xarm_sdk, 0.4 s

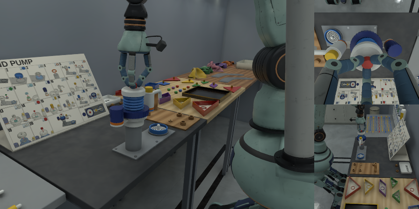R 326 184 226, 1 1 -100, 51 86 2, 15, tips 0 -14 145, 14 8 146, -14 8 146. Base. Camera -79 701 376, 50 -81 -31, -84 -54 4
arm.set_servo_cartesian([326.2, 184.3, 225.7, 179.1, 0.2, 149.6])
arm.set_gripper_position(89)
arm.move_thumb(0.0, -13.8, 145.3)
arm.move_index(13.7, 8.2, 145.7)
arm.move_middle(-14.1, 8.4, 146.0)
base.move(0.0, 0.0, 0.0)

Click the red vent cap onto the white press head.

arm.set_servo_cartesian([326.2, 184.3, 214.7, 179.3, 0.1, 149.6])
arm.set_gripper_position(0)
arm.move_thumb(0.0, 6.3, 133.3)
arm.move_index(-12.3, -6.8, 126.4)
arm.move_middle(13.0, -7.7, 125.8)
